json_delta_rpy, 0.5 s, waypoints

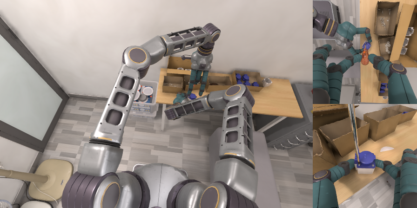R 804 -197 35, 73 -48 -50, -54 -84 2, 56, tips 0 -44 223, 37 138 227, 0 40 224, -37 125 232. L 797 -171 298, -3 2 -100, 100 2 -3, 19, tips 0 26 231, 37 -124 233, 0 -21 233, -37 -124 232. Camera 47 6 1167, 50 6 -86, 12 -99 0

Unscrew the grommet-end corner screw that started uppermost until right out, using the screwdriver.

{"right": {"position": {"x": -0.1, "y": 0.4, "z": 0.1}, "rotation": {"roll": 0.2, "pitch": -0.1, "yaw": 0.1}, "grip": 0.21, "thumb": {"thumb_x": 0.0, "thumb_y": 14.5, "thumb_z": -4.4}, "index": {"index_x": 0.0, "index_y": 3.6, "index_z": -3.0}, "middle": {"middle_x": 0.0, "middle_y": -21.8, "middle_z": -7.3}, "ring": {"ring_x": 0.0, "ring_y": -0.3, "ring_z": 0.1}}, "left": {"position": {"x": 0.3, "y": 1.1, "z": -1.2}, "rotation": {"roll": -0.3, "pitch": -0.2, "yaw": -8.3}, "grip": 0.02, "thumb": {"thumb_x": 0.0, "thumb_y": -17.0, "thumb_z": -6.4}, "middle": {"middle_x": 0.0, "middle_y": 26.7, "middle_z": -11.0}, "ring": {"ring_x": 0.0, "ring_y": 0.1, "ring_z": 0.0}}}
